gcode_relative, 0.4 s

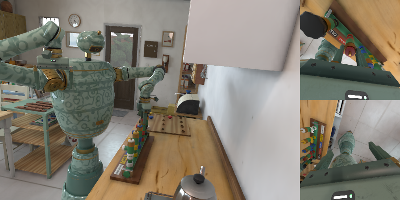R 252 -331 442, 0 0 -100, -50 -87 0, 110. L 370 155 191, 0 0 -100, 83 -56 0, 35. Base. Camera 999 -735 619, -53 80 -26, 82 57 8

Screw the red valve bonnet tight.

T2 G91 G1 X0.2 Y-0.4 Z-0.1 A0.0 B0.1 C-11.3 S0.3
